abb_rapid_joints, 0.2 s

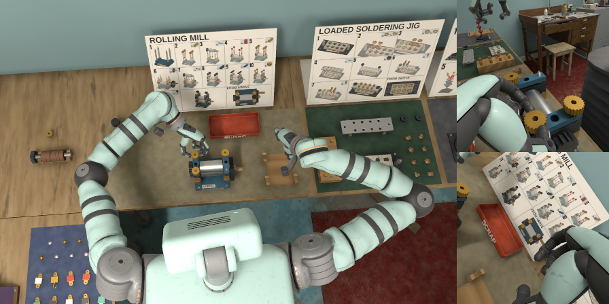R joints 50 83 -28 139 97 -88 75, 413 -219 210, -1 0 -100, 93 35 -1, 23, tips 13 15 90, 13 64 92, 5 37 62. L joints 72 37 -56 77 157 -107 4, 426 47 140, -64 5 -76, 7 100 0, 11, tips 17 -22 93, 15 -54 92, 6 -37 53. Torso joints 226. Base. Camera 19 -16 1364, 32 -3 -95, -8 -100 1
T_ROB_R: MoveAbsJ [50.4,82.7,-27.7,139.2,96.6,-88.4,75.0], vmax, fine, tool0;
T_ROB_R: g_MoveTo 22.8;
T_ROB_R: Set_thumb [13.5,15.0,90.4];
T_ROB_R: Set_index [13.3,63.9,91.8];
T_ROB_R: Set_middle [5.4,36.8,62.2];
T_ROB_L: MoveAbsJ [72.1,37.3,-56.1,77.0,157.3,-106.8,3.7], vmax, fine, tool0;
T_ROB_L: g_MoveTo 11.4;
T_ROB_L: Set_thumb [16.9,-21.8,92.6];
T_ROB_L: Set_index [14.8,-54.2,91.6];
T_ROB_L: Set_middle [5.5,-37.5,52.6];
Set_torso [225.6];
Set_base [0.0,0.0,0.0];

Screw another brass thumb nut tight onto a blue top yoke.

T_ROB_R: MoveAbsJ [50.5,82.6,-27.7,139.1,96.6,-88.4,75.0], vmax, fine, tool0;
T_ROB_R: g_MoveTo 22.7;
T_ROB_R: Set_index [13.8,64.3,92.5];
T_ROB_R: Set_middle [5.4,37.1,61.3];
T_ROB_L: MoveAbsJ [72.3,37.2,-56.3,76.7,157.6,-107.3,3.7], vmax, fine, tool0;
T_ROB_L: g_MoveTo 14.6;
T_ROB_L: Set_thumb [17.0,-19.4,92.6];
T_ROB_L: Set_index [14.1,-57.1,91.7];
T_ROB_L: Set_middle [5.5,-37.5,52.5];
Set_base [0.0,-0.1,0.0];
